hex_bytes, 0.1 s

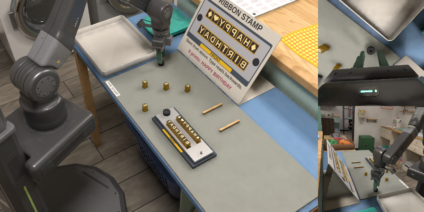R -1 1024 1262, 0 100 0, 28 0 96, 38. Base. Camera 1072, -1 72 69, 100 1 0

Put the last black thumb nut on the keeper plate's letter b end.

8037F8849800800800A85800800800
